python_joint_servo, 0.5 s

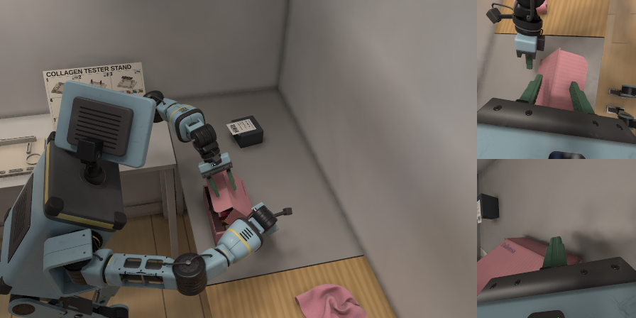R joints 130 28 -96 62 -61 55 12, 719 -108 79, 29 58 -76, 35 -80 -49, 0. L joints 143 19 -88 87 -76 63 -26, 574 -48 205, 27 -53 -80, -94 2 -33, 54. Torso joints 310. Base. Camera 271 -1158 1464, 21 69 -69, 97 -25 5
right.servo_j([2.265, 0.480, -1.681, 1.088, -1.060, 0.956, 0.206])
right.gripper.move(0.000)
left.servo_j([2.492, 0.338, -1.530, 1.516, -1.333, 1.103, -0.459])
left.gripper.move(0.054)
torso.move(0.310)
base.move(0.000, 0.000, 0.000)

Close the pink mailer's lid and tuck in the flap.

right.servo_j([2.245, 0.419, -1.687, 1.057, -1.064, 0.959, 0.224])
left.servo_j([2.491, 0.338, -1.531, 1.517, -1.334, 1.103, -0.460])
